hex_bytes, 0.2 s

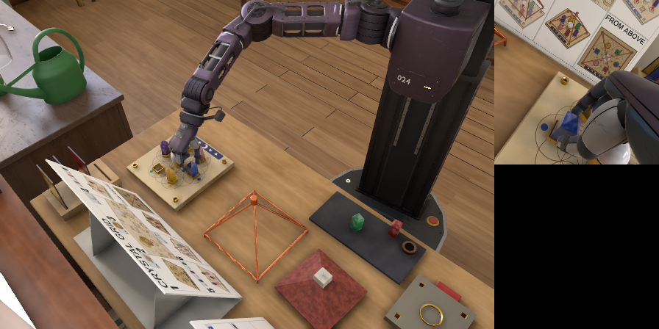R -190 823 738, 14 98 -16, -71 -1 -70, 17, tips 12 19 105, 13 59 106, 6 37 53, -9 35 47, -18 35 43. Base. Camera 881, -3 75 67, 100 5 0

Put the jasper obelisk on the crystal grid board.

800800800800800800BBA80081E8008017F07FD8007FF8278007F78168057F681B800800800
